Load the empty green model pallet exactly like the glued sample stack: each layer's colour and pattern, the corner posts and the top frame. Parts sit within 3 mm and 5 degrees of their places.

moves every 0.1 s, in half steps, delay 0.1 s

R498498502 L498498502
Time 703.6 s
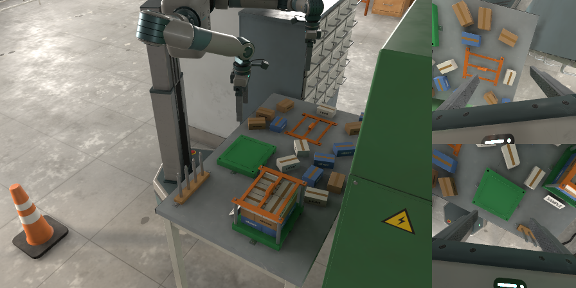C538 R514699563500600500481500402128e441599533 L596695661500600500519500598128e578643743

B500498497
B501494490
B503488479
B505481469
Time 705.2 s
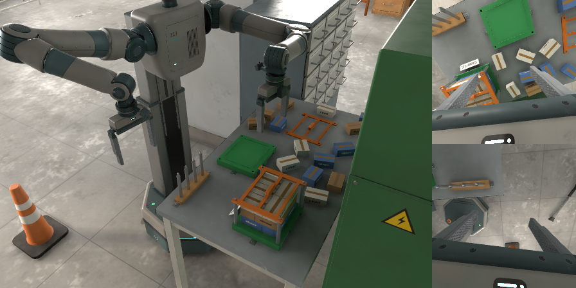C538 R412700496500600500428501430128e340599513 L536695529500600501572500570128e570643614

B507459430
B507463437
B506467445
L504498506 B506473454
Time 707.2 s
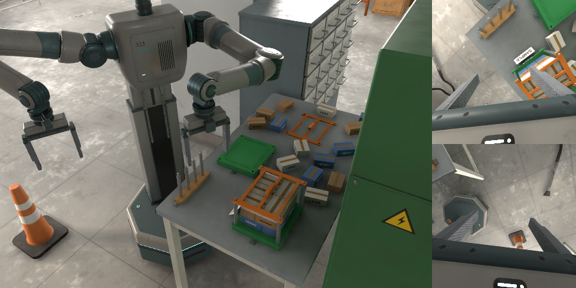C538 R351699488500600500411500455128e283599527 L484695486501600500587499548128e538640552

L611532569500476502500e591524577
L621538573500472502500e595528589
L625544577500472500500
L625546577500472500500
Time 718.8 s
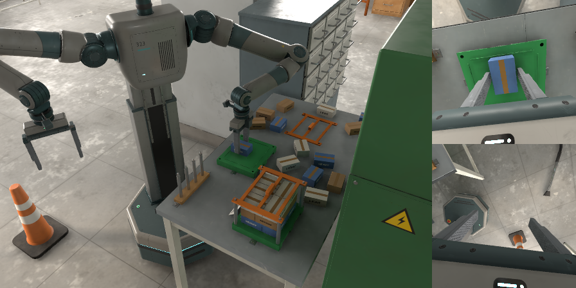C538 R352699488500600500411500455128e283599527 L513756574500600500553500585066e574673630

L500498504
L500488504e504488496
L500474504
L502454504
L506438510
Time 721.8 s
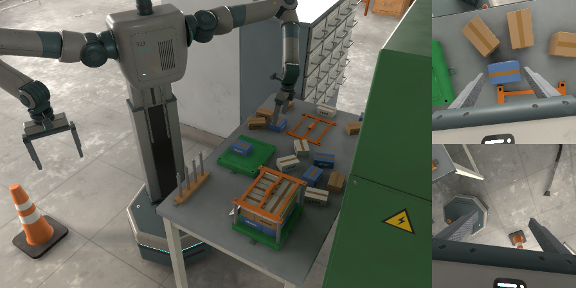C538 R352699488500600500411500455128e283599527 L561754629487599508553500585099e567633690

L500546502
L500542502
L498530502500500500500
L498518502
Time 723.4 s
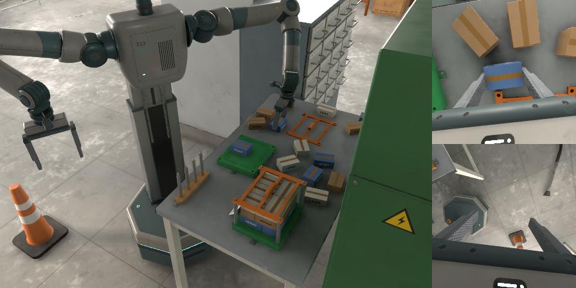C538 R352699488500600500411500455128e283599527 L561763630487599508552500585084e570638686

L482428484500488500500
L466422466500476500500
L449426447500464500500
L437440433500454500500
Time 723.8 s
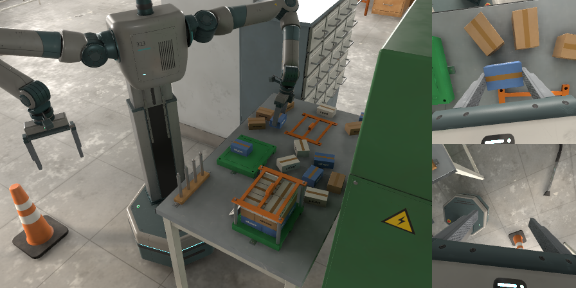C538 R352699488500600500411500455128e283599527 L559754627486599507547500588084e568634689

L433452425500450500500
L431464423500448502500
L431472421500448502500
L431476421498448502500
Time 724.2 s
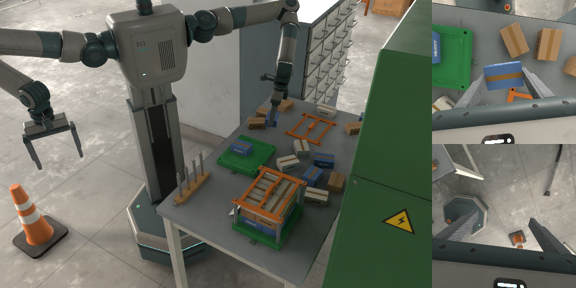C538 R352699488500600500411500455128e283599527 L548745614485599503520500598084e570637684

L429478423498448500500
L429480421498448500500
L429484423500448500500
L431486423500448500500e523542420
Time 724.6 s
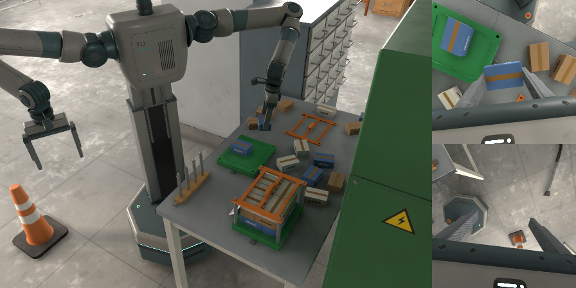C538 R352699488500600500411500455128e283599527 L539742603485599499495500600084e573642678

L431486421500448502500
L431486421498448500500
L431486423498448502500
L431486423498448500500
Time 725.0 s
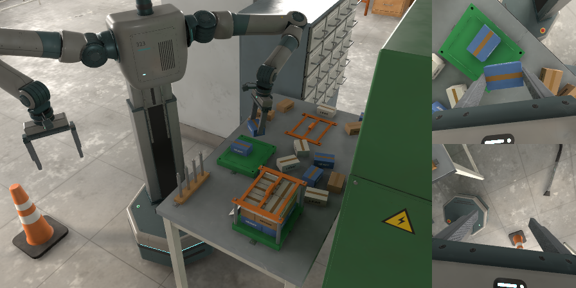C538 R352699488500600500411500455128e283599527 L527740588486599494464500593084e577651661

L431486423498448502500
L431488423500448500500
L433492423500448500500
L433496425500448500500
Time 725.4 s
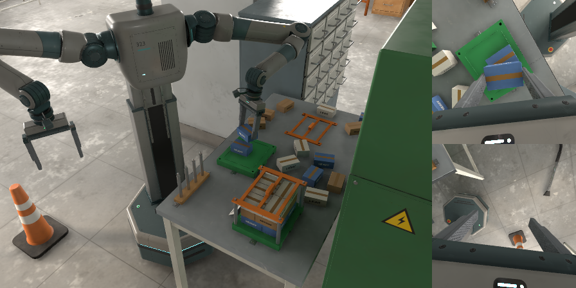C538 R352699488500600500411500455128e283599527 L518739578487599491442500581084e578657649

L437502429498450500500
L443512439498456500500
L455520449498464500500
L468524466498476500500
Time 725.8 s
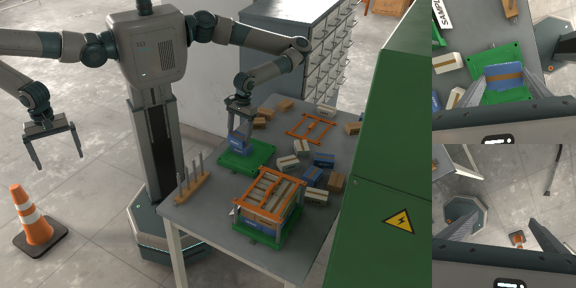C538 R352699488500600500411500455128e283599527 L508739566491599488422500562084e577666632

L482524480e488522468
L492518494
hold
hold
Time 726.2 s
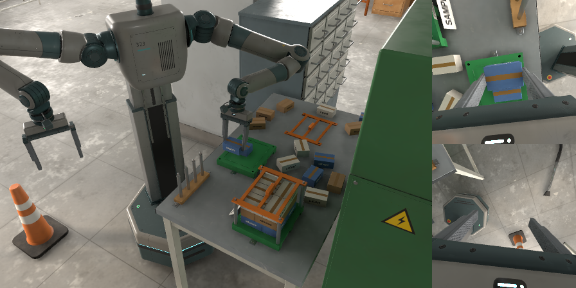C538 R352699488500600500411500455128e283599527 L504743561492599486416501554084e574671625

L500498502500498500500
L500498502
hold
hold
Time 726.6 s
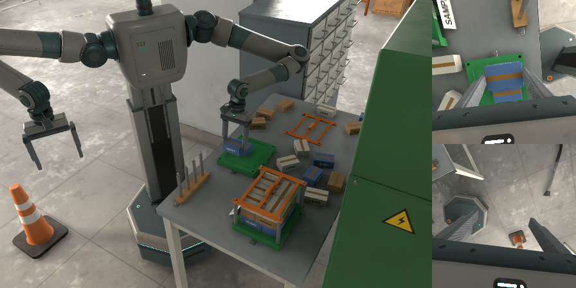C538 R352699488500600500411500455128e283599527 L504744561492599486415501553084e574671625

L502508502
L502520502
L504534504502500502500
L504542504
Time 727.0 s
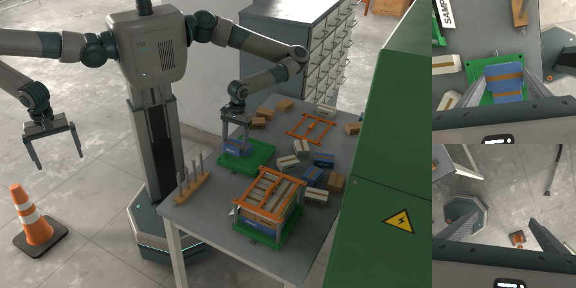C538 R352699488500600500411500455128e283599527 L504746561492599487415500553084e574672625

L504542506
L504540508
L502532506
L502526506
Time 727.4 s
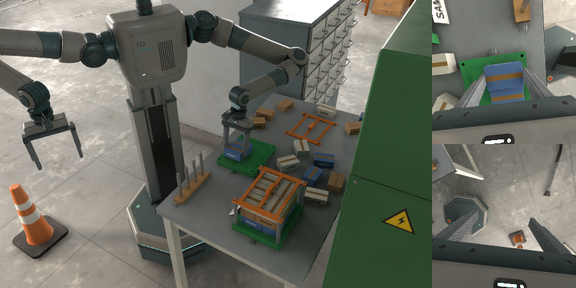C538 R352699488500600500411500455128e283599527 L505752561491599487415499553084e573675627

L500516504
L500510502
hold
hold
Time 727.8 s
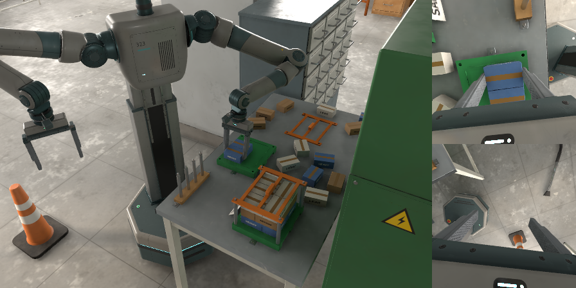C538 R352699488500600500411500455128e283599527 L505756562491599487415500553084e573677627

hold
L500500502500500500511
hold
hold
hold
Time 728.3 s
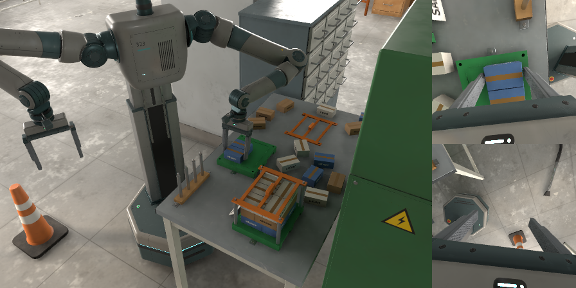C538 R352699488500600500411500455128e283599527 L505756562492599487415500553095e573677627

L500494504
L500482504
L502464502
L504442500500498500500
L518434494500490500500
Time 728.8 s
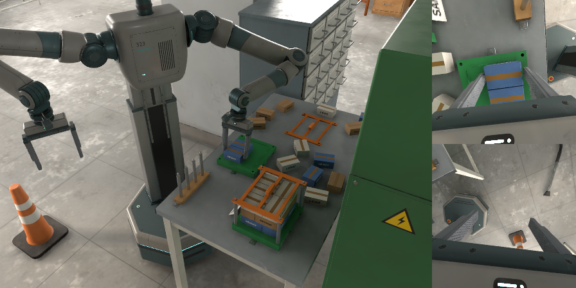C538 R352699488500600500411500455128e283599527 L505754562491599487415500553095e573676627

L536438486502480498500e516458500
L560456481504468498500
L580472471504458498500
L592484467504452498500
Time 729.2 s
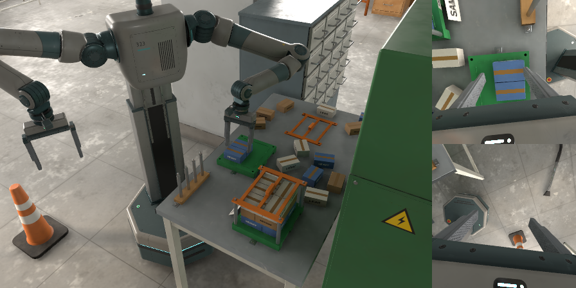C538 R352699488500600500411500455128e283599527 L510744560493599487411500545095e575670628

L598494465504450498500
L600500465504448498500
L600504465504448498500
L598506465504448498500
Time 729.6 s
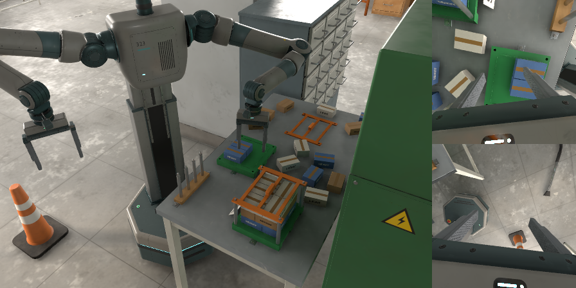C538 R352699488500600500411500455128e283599527 L525743555497599488402499520095e576666631

L598506465504448498500
L598506465504448500503
L600506465504448500500
L598508467504448500500
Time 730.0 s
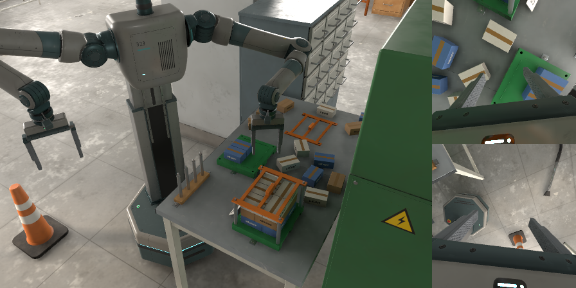C538 R352699488500600500411500455128e283599527 L540744549500600491400499492098e577666631

L598508465506448500500e500494478
L596506465506448500500
L596506465504450500500
L596506465504450500500
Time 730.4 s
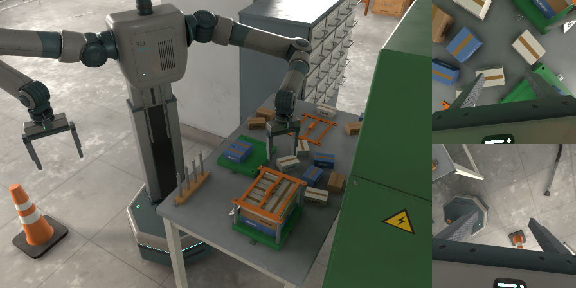C538 R352699488500600500411500455128e283599527 L556746544501600494407499464098e577665629

L598506465504448500500
L596508467504448502500
L590508467504450502500
L584510471502456502500
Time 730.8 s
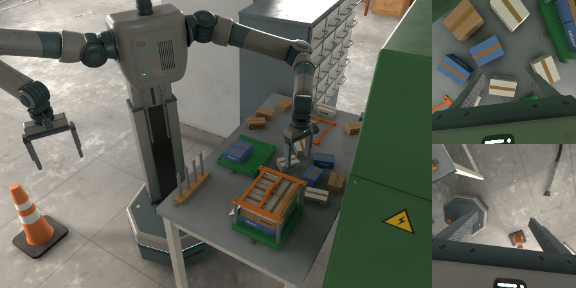C538 R352699488500600500411500455128e283599527 L571747538501600498421500439098e576665623

L570512475502462500500
L554516483502470500500
L536518488500480500500
L522516494
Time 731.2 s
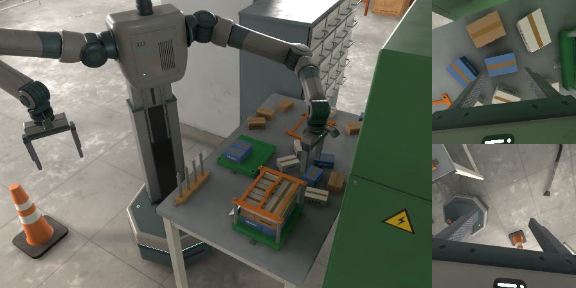C538 R352699488500600500411500455128e283599527 L584750533500600500438500422098e574667617

hold
L504504500500498498500
hold
hold
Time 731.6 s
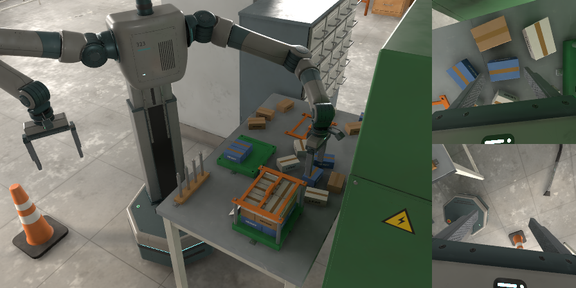C538 R352699488500600500411500455128e283599527 L586751533500600500440500420098e574668616

hold
L498510502
L498522502
L498540502
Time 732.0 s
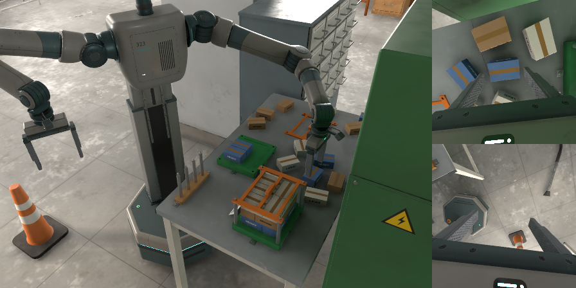C538 R352699488500600500411500455128e283599527 L586752533500600500440500420098e574668616

L500548502
L500550502
L500542502
L498530502
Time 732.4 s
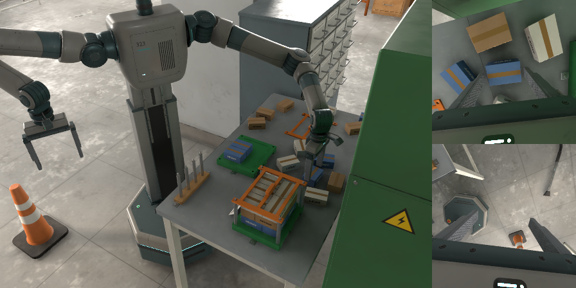C538 R352699488500600500411500455128e283599527 L586759533500600500440500420098e573671615

L498520502
hold
hold
hold
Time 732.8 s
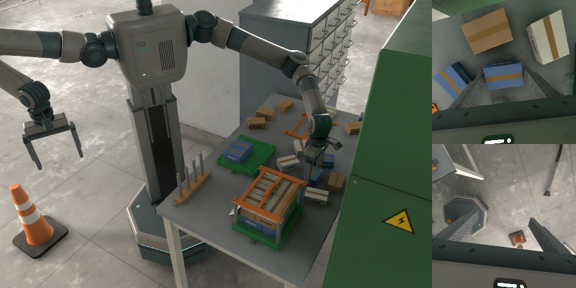C538 R352699488500600500411500455128e283599527 L586763533500600500440500420098e572673614

L500498502500500500473
hold
hold
hold
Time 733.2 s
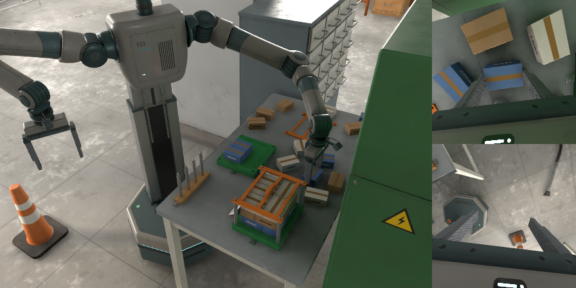C538 R352699488500600500411500455128e283599527 L586763533500600500440500420084e572673614

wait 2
L500486502
L498472502
L492446504
L478428510
L448418521
